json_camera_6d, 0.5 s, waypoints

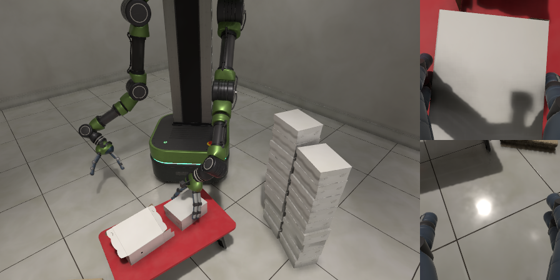R -531 153 1346, 23 93 -28, -94 14 -31, 126, tips 0 -75 146, 12 74 147, -12 74 147. L -109 285 1118, -35 92 18, -70 -38 60, 126, tips 0 75 145, 12 -74 146, -12 -74 147. Camera 1093, 0 -84 -54
{"right": {"position": [-0.531, 0.153, 1.346], "rotation": [0.249, -0.337, -0.908, -0.939, 0.143, -0.311], "gripper": 0.126, "thumb": [0.000, -0.075, 0.146], "index": [0.012, 0.074, 0.147], "middle": [-0.012, 0.074, 0.147]}, "left": {"position": [-0.109, 0.285, 1.118], "rotation": [-0.622, -0.089, -0.778, -0.699, -0.384, 0.603], "gripper": 0.126, "thumb": [0.000, 0.075, 0.145], "index": [0.012, -0.074, 0.146], "middle": [-0.012, -0.074, 0.147]}}

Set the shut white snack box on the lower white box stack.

{"right": {"position": [-0.531, 0.152, 1.347], "rotation": [0.249, -0.337, -0.908, -0.940, 0.143, -0.311], "gripper": 0.126, "thumb": [0.000, -0.075, 0.146], "index": [0.012, 0.074, 0.147], "middle": [-0.012, 0.074, 0.147]}, "left": {"position": [-0.109, 0.285, 1.117], "rotation": [-0.622, -0.088, -0.778, -0.700, -0.384, 0.602], "gripper": 0.114, "thumb": [0.000, 0.068, 0.146], "index": [0.012, -0.064, 0.147], "middle": [-0.012, -0.068, 0.147]}}
